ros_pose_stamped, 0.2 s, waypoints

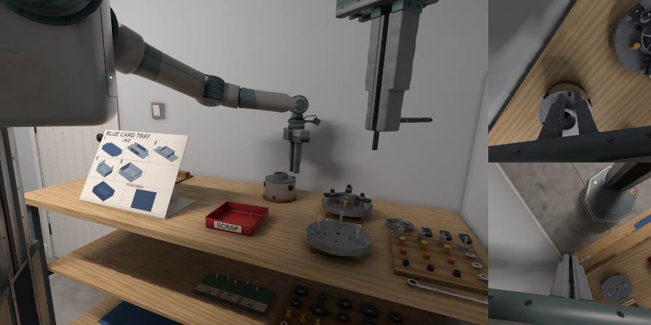R 426 -359 370, 0 0 -100, -6 100 0, 4. L 757 361 119, 0 0 -100, -1 -100 0, 20. Base. Camera 167 -599 390, 35 91 -21, 93 -36 1
right_pose: {position: {x: 0.4257, y: -0.3586, z: 0.3704}, orientation: {x: 0.032, y: -0.999, z: 0.001, w: 0.002}}
right_gripper: {position: 0.0044}
left_pose: {position: {x: 0.7565, y: 0.3613, z: 0.1193}, orientation: {x: 1.000, y: -0.003, z: -0.001, w: 0.002}}
left_gripper: {position: 0.0198}
base: {forward: 0.0000, left: 0.0000, turn_left: 0.000}

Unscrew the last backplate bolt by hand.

right_pose: {position: {x: 0.4256, y: -0.3588, z: 0.3705}, orientation: {x: 0.032, y: -0.999, z: 0.002, w: 0.002}}
right_gripper: {position: 0.0000}
left_pose: {position: {x: 0.7570, y: 0.3619, z: 0.1113}, orientation: {x: 1.000, y: -0.029, z: -0.002, w: 0.002}}
